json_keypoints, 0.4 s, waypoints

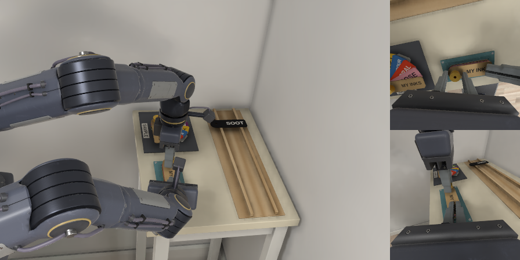R 503 292 40, -2 89 -45, 100 3 0, 4. L 483 375 46, 0 0 -100, -3 -100 0, 34. Base. Camera 525 -519 825, 1 80 -61, 99 6 10
{"right": {"points": [505.3, 184.4, 94.2, 490.6, 291.3, 40.4, 514.5, 292.0, 40.4]}, "left": {"points": [483.3, 375.5, 165.5, 482.4, 348.0, 45.6, 484.2, 402.2, 45.4]}, "base": [0.0, 0.0, 0.000]}

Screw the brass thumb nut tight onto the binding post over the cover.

{"right": {"points": [505.0, 184.4, 93.0, 488.7, 291.0, 38.7, 515.6, 291.7, 38.6]}, "left": {"points": [482.5, 375.2, 166.0, 500.8, 354.6, 46.1, 464.4, 394.8, 45.9]}}
